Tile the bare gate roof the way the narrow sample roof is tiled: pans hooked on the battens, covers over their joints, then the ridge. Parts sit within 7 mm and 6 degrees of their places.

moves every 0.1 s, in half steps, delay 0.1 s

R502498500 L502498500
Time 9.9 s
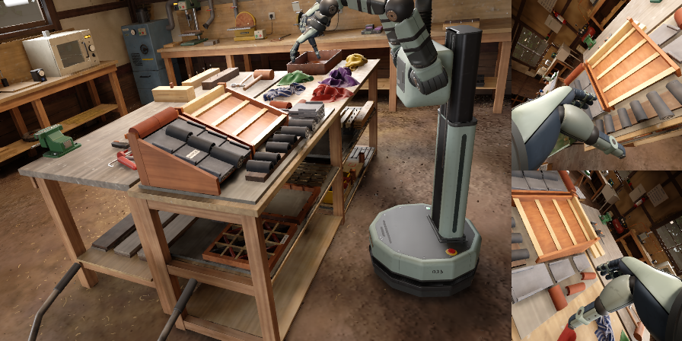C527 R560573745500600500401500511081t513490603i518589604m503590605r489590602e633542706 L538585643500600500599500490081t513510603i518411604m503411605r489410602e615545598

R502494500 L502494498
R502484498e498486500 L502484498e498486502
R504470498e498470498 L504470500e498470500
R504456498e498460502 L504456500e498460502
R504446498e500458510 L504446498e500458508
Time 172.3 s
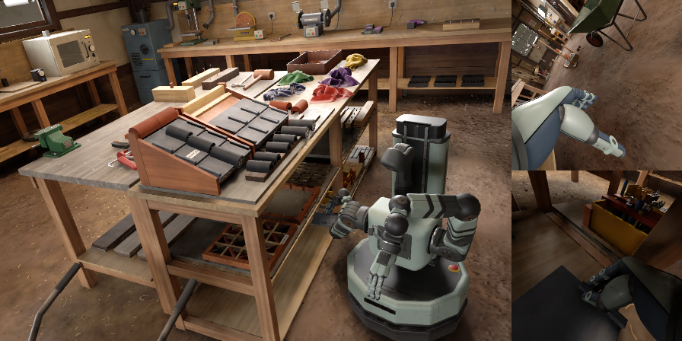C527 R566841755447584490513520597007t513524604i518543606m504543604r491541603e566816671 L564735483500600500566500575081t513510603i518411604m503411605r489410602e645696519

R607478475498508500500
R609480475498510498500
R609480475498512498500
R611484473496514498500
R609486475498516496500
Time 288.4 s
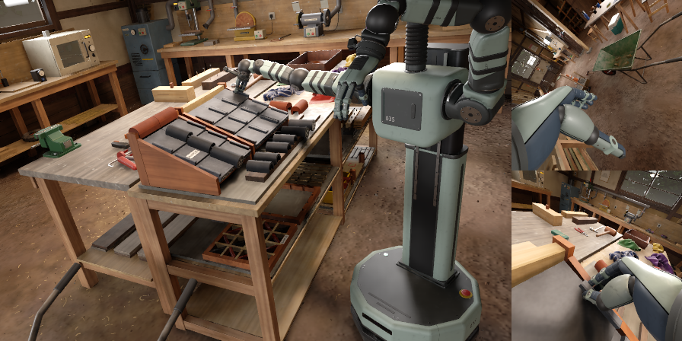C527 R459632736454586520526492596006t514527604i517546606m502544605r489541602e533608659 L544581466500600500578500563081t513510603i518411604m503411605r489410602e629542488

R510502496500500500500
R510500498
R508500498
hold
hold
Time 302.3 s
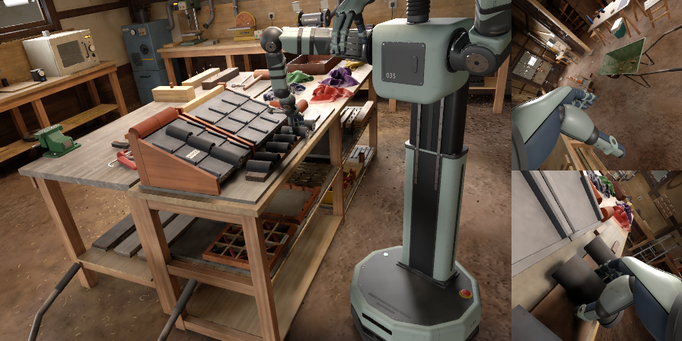C527 R522669670496600502544500590062t513502605i518577606m504576605r490576602e508559616 L544545465500600500578499563081t513510603i518411604m503411605r489410602e630506488

Rt500505500i500497500m500495500r500495500
Rt500505500i500497500m500495500r500495500
Rt500504500i500497500m500495500r500495500
Rt500504500i500496500m500495500r500495500
Rt500499500m500501500r500498500
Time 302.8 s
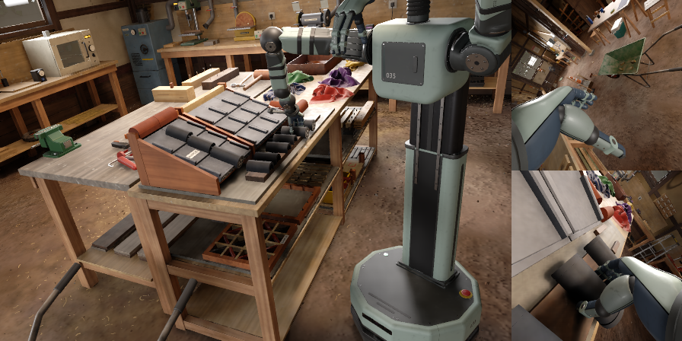C527 R522669670496600502544500590050t513509605i517572606m504569605r490569602e508559616 L544545465500600500578499563081t513510603i518411604m503411605r489410602e630506488

Ri500496500m500501500r500501500
Ri500496500
Ri500496500
Rt500508500m500498500r500499500
Rt501525496i500488498m500493499r500497500
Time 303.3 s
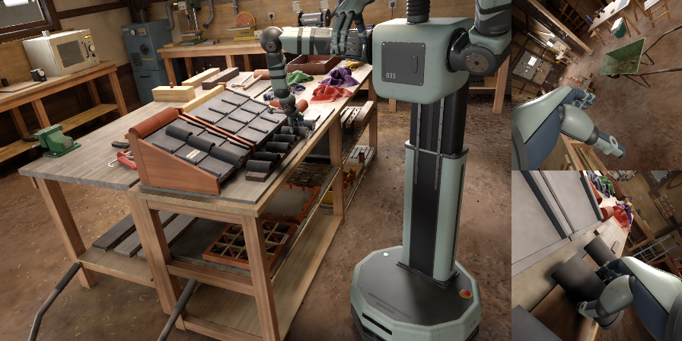C527 R522669670496600502544500590049t513507605i517568606m504569605r490568602e508559616 L544545465500600500578499563081t513510603i518411604m503411605r489410602e629506488

Rt503539489i500480495m500489497r500495500
Rt504541486i499476494m500488497r500494499
Rt504542485i499474493m500485496r500493499
hold
Ri500473493
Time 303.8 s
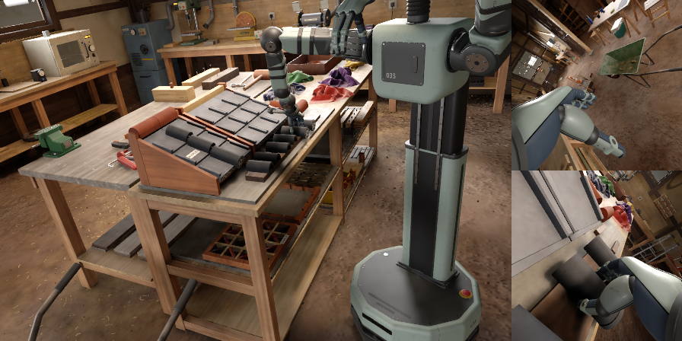C527 R522669670496600502544500590043t514511605i517567605m503567605r489567602e508559616 L544545465500600500578499563081t513510603i518411604m503411605r489410602e630506488

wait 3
Rt501542484r501494499
R502498498
hold
R502500498
hold
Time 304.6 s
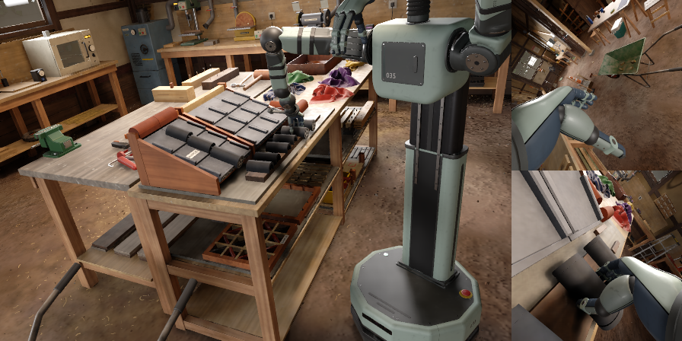C527 R522669670496600502544500590043t515511605i517567605m503567605r490566602e508559616 L544545465500600500578499563081t513510603i518411604m503411605r489410602e629506488

Rt500541484
R502498500
R502488500
R502474500
R502458498502500502500
R498442494504500506500
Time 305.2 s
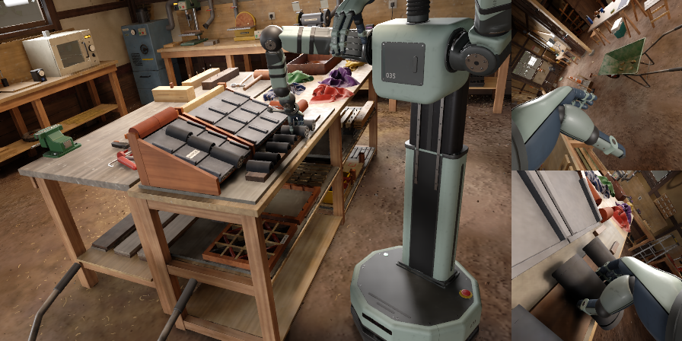C527 R522667670496600502544500590043t513511604i517567605m503567605r490566602e508557615 L543545466500600500578499563081t513510603i518411604m503411605r489410602e629506488

R484428486506500510500
R469420475508502514500
R447430466508502514500
R427446462508500514500
R411466459508498516500
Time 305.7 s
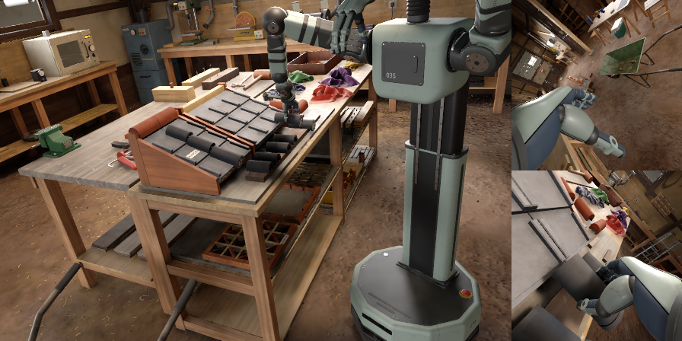C527 R515650665486599507545500589043t513511604i517567605m503567605r490566602e512541606 L544545465500600500578500563081t513510603i518411604m503411605r489410602e630506488

R407482465508498516500
R411496473508500514500
R420504482508500512500e489530470
R442508490506498510500
R466506495504498508500
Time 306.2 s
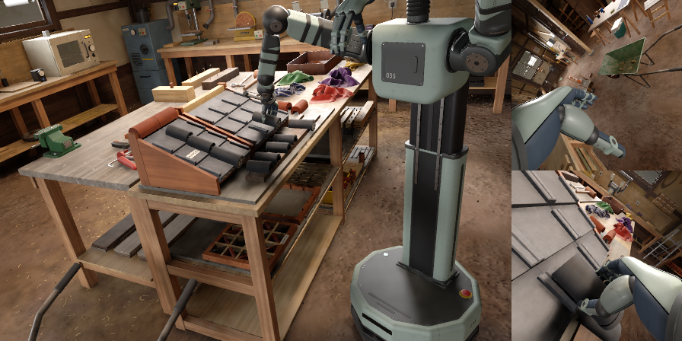C527 R490646657473595514545499590043t513511604i517567605m503567605r490566602e512541596 L543545465500600500578499563081t513510603i518411604m503411605r489410602e630506488

R488500500
R500498500
hold
hold
R500504504500498502500
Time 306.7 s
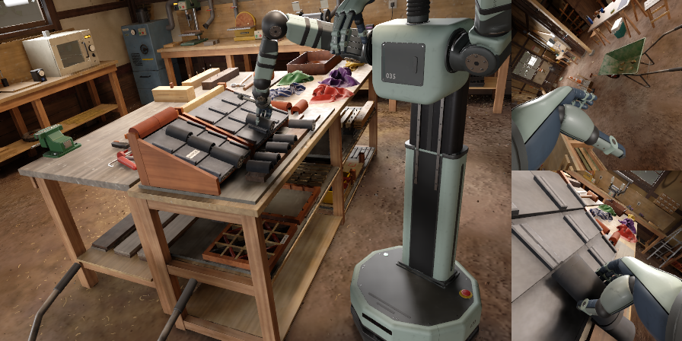C527 R485647656470594516544499590043t513511604i517567605m503567605r490566602e511544594 L544545465500600500578499563081t513510603i518411604m503411605r489410602e630506488

R498512508502496502500
R496518508
R496520506
R498518504t501542484i500474493r500494499
R500514504
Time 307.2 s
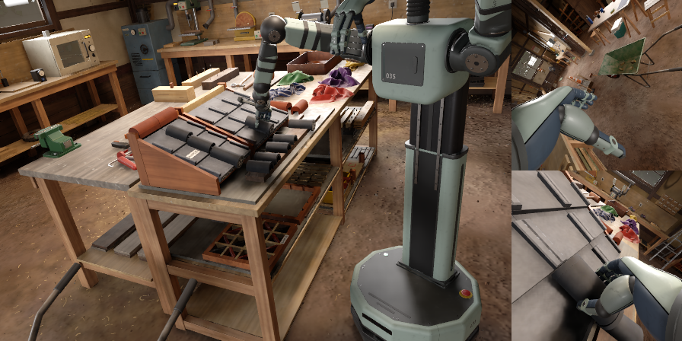C527 R483651658469594516542499591043t513511604i517567605m503567605r490566602e509548595 L544545465500600500578499563081t513510603i518411604m503411605r489410602e630506488

R502510502
R504508500
R506504498
R506500498
R506500498
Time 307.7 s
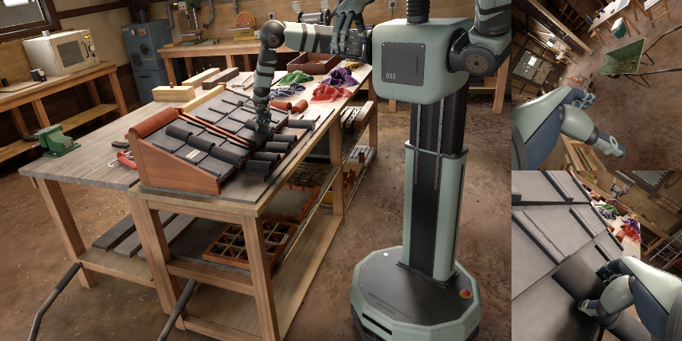C527 R483654658469594516542499591043t511511604i517566605m503567605r489567602e508551596 L544545465500600500578499563081t513510603i518411604m503411605r489410602e630506488

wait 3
R502500498t501533491i501481496m501490498r500495499
Rt500512499i500493500m500496500r500498500
Rt500499500i499500500m500501500r500501500
Ri499501500
Rr500501500
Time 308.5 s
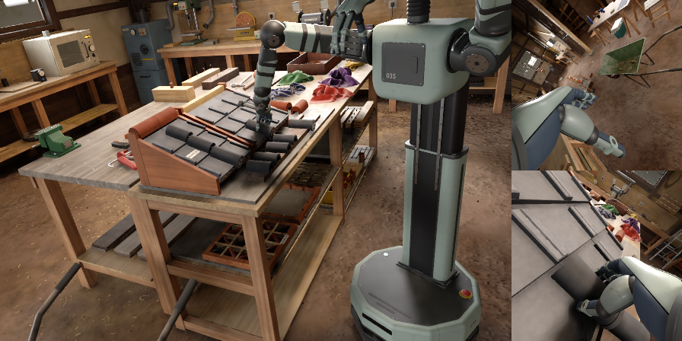C527 R484655658469594516542499591046t512509605i517567606m503568605r489567602e508551596 L544545465500600500578499563081t513510603i518411604m503411605r489410602e630506488

Rt499500500i500501500m500501500r500501500
Rt500498500i500502500m500503500r500503500
Rt500494499i500507500m500507500r500507500
Rt501492500i501510500m500510500r500509500
Ri501509500m500509500r500509500
Rt501497500i501504500m500504500r500505500
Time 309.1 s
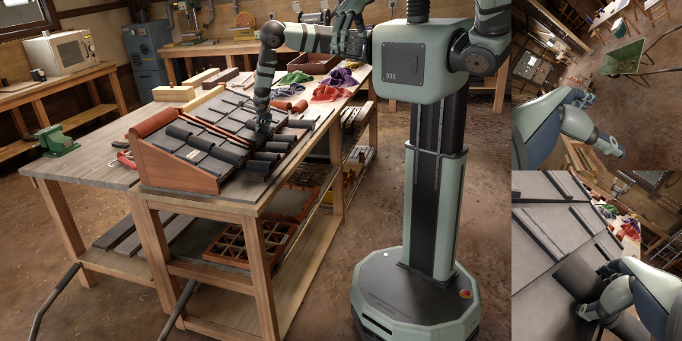C527 R484655658469594516542499591059t512504604i517575606m503575605r489574602e508551596 L544545465500600500578499563081t513510603i518411604m503411605r489410602e629506488

Ri501500500r500501500
Rt500501500i500498500m501498500
hold
hold
Rm500499500
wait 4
R504496502
hold
R504498500
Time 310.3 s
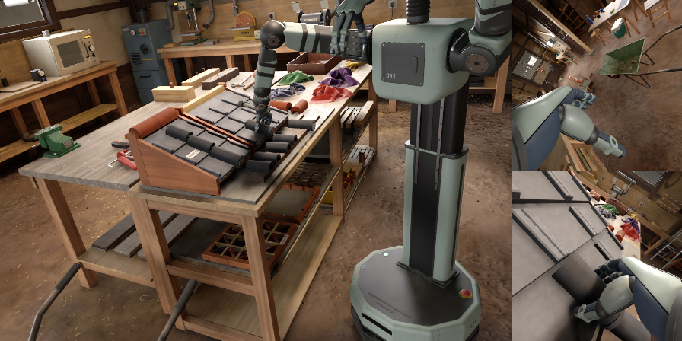C527 R484655658469594516542499591064t513501604i517578606m504577605r489578602e508551596 L544545465500600500578499563081t513510603i518411604m503411605r489410602e630506488

hold
hold
R502484500
R502472500
R508464498496500498500
R518464495492500494500t500499500m500501500
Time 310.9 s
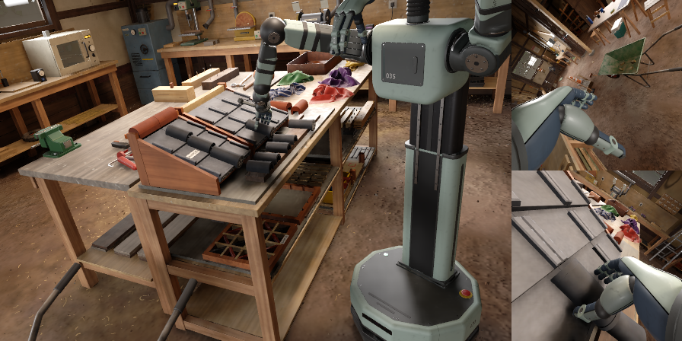C527 R484651658469594515542499591064t513501604i517578606m504577605r489578602e509549596 L544545465500600500578499563081t513510603i518411604m503411605r489410602e630506488

R540468487488500490500
R565476480484500486500
R583492472485500482500
R591510473487502480500
R577532476493502480500
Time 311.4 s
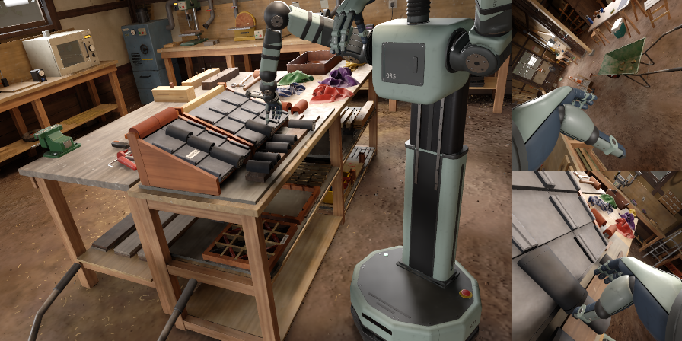C527 R499646653481598504543504590065t512500604i517578606m504578605r489578602e514537598 L544545465500600500578499563081t513510603i518411604m503411605r489410602e630506488

R556544484497502480500
R530542493500502484500
R512534498502502490500
R506518500
R506504500500500498500
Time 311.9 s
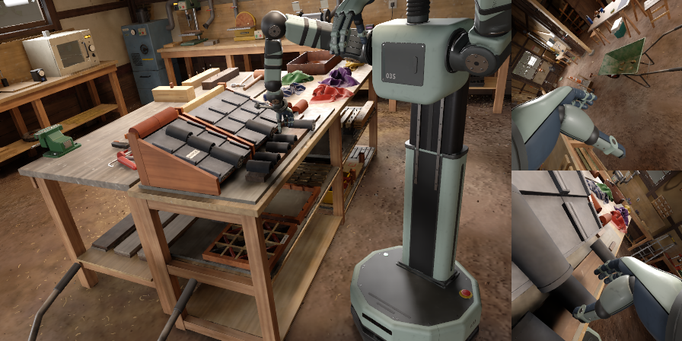C527 R509657650495600503545500589065t512500604i517578606m504578605r489578602e510544598 L543545465500600500578499563081t513510603i518411604m503411605r489410602e629506488

hold
hold
R500508500
R498522498
R500534498
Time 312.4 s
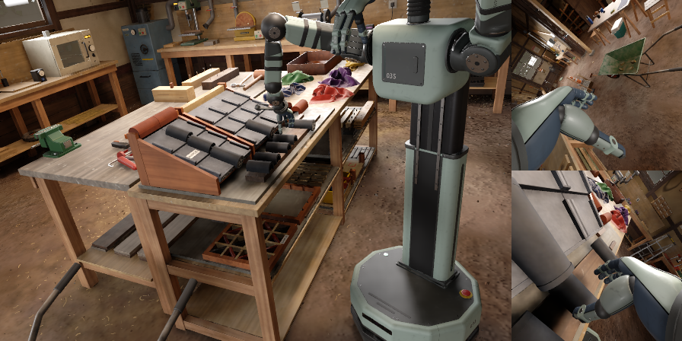C527 R510658650496600503545499589065t512500604i517578606m504578605r489578602e510546598 L544545465500600500578500563081t513510603i518411604m503411605r489410602e630506488

R502540498
R502538500
R502532500
R504522500
R504512500
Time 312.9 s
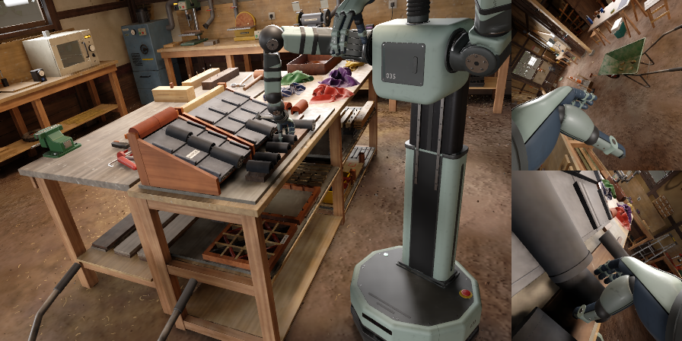C527 R509668650496600503545499589065t512500604i517578606m504578605r489578602e507555599 L544545465500600500578499563081t513510603i518411604m503411605r489410602e630506488

R502504498
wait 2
Rt500502500m500498500r500498500
Rt500506500i500496500m500495500r500495500
hold
Rt500506500m500495500r500495500
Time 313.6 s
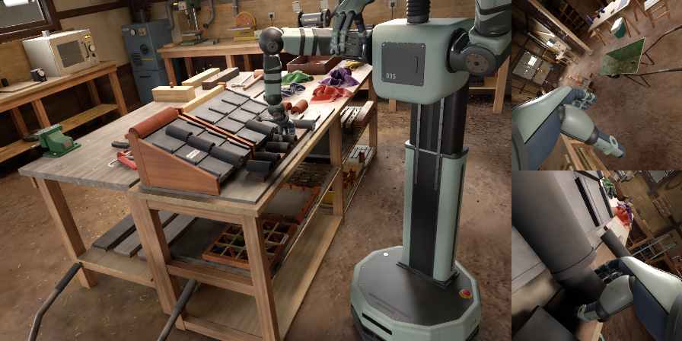C527 R509669650496600503545499590062t513502604i517577606m504576605r489577602e507557599 L544545465500600500578499563081t513510603i518411604m503411605r489410602e630506488

Rt500505500i500496500m500495500r500495500
Rt500505500i500496500m500495500r500495500
Rt500505500m500495500r500495500
Rt500505500i500496500m500495500r500495500
Rt500499500i500496500m500501500r500495500
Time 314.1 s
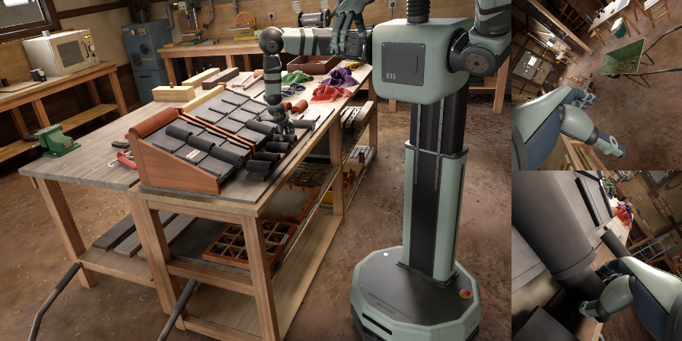C527 R509669650496600503545499590048t513509604i517571606m504569605r489569602e507557599 L544545465500600500578499563081t513510603i518411604m503411605r489410602e630506488

Ri500496500m500501500r501500500
Rt500507500m500498500r501499500
Rt501525496i500490499m500492499r501497500
Rt503539488i500481496m500487497r500495499
Rt504542485i500477495m500487497r500493499
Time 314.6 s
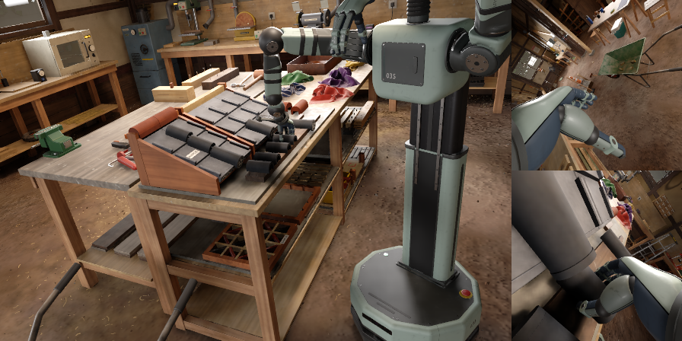C527 R509669650496600503545499590045t513510605i517568606m504568606r490567602e507557599 L544545465500600500578499563081t513510603i518411604m503411605r489410602e629506488

Rt503542484i500475494m500485496
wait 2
R502500500m501485496
hold
R502498500
R502488500
